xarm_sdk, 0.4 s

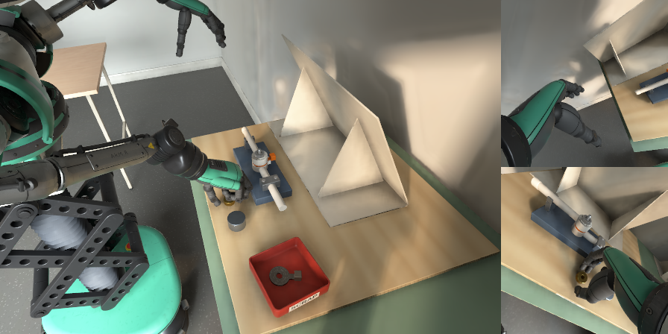R 409 -348 27, 0 0 -100, 99 -16 0, 36, tips 14 21 124, 23 72 125, 6 72 125, -10 40 66, -21 39 60. L 495 -41 261, 0 0 -100, -100 0 0, 96, tips 15 12 123, 21 -106 124, 4 -106 125, -13 -107 122, -28 -104 102. Camera 268 -786 533, 31 67 -67, 89 -46 -5
right.set_servo_cartesian([409.1, -347.5, 26.6, -179.8, 0.0, 80.6])
right.set_gripper_position(315)
right.move_thumb(14.5, 21.4, 124.5)
right.move_index(23.3, 71.9, 125.3)
right.move_middle(6.0, 72.0, 125.3)
right.move_ring(-9.6, 40.2, 66.2)
right.move_little(-21.2, 38.8, 59.7)
left.set_servo_cartesian([495.1, -40.8, 261.4, 180.0, 0.0, -89.9])
left.set_gripper_position(850)
left.move_thumb(15.1, 12.0, 123.1)
left.move_index(21.1, -105.7, 124.2)
left.move_middle(4.0, -106.2, 125.3)
left.move_ring(-12.5, -106.9, 121.6)
left.move_little(-28.1, -104.4, 102.2)

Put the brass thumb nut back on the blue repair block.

right.set_servo_cartesian([409.3, -347.8, 24.3, -179.6, -0.1, 80.8])
right.set_gripper_position(197)
right.move_thumb(14.8, 30.2, 124.4)
right.move_index(24.1, 63.8, 125.3)
right.move_middle(6.8, 63.7, 125.2)
right.move_ring(-9.9, 40.5, 65.5)
right.move_little(-20.6, 39.0, 59.5)
left.set_servo_cartesian([495.6, -40.7, 261.1, 179.9, 0.1, -89.9])
